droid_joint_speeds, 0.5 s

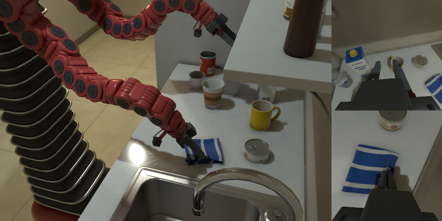R joints -14 16 20 12 45 -25 -39, 763 -221 938, 48 23 -85, 43 -90 0, 2. L joints 18 18 -24 20 -28 -28 -10, 825 97 1199, 80 -10 -59, -13 -99 0, 30. Torso joints 803. Camera 931 -994 1703, -28 76 -59, 95 32 -4

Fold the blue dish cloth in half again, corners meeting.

[0.00, 0.01, -0.01, -0.02, -0.02, 0.01, -0.03, 0.79, 0.00, 0.00, 0.00, 0.00, 0.00, 0.00, 0.00, 0.63, 0.000]
